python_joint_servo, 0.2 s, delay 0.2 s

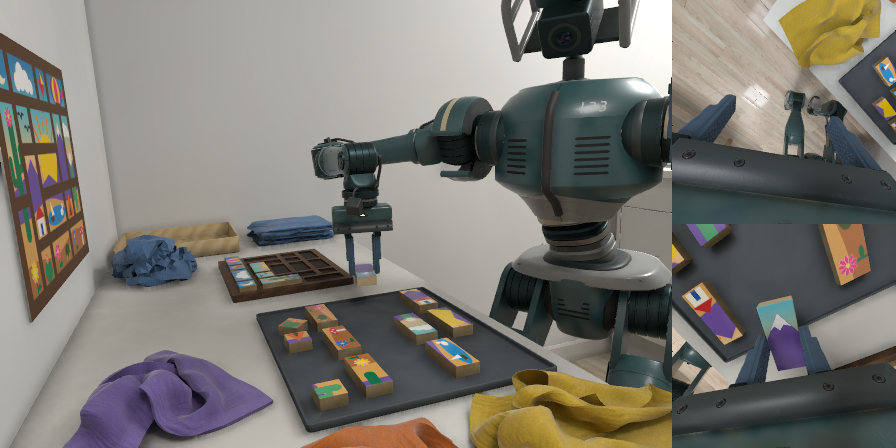R joints 68 73 -70 131 -95 93 12, 333 -279 78, 0 1 -100, 71 -71 0, 36. L joints 135 58 -110 106 -62 103 -133, 394 283 295, 0 0 -100, 0 -100 0, 110. Torso joints 331. Base. Camera 1042 314 338, -72 -67 -18, -67 74 -6
right.servo_j([1.181, 1.278, -1.219, 2.294, -1.666, 1.619, 0.206])
right.gripper.move(0.036)
left.servo_j([2.362, 1.014, -1.913, 1.847, -1.088, 1.790, -2.326])
left.gripper.move(0.110)
torso.move(0.331)
base.move(0.000, 0.000, 0.000)

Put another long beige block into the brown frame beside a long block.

right.servo_j([1.117, 1.597, -1.196, 2.231, -1.611, 1.499, 0.150])
right.gripper.move(0.031)
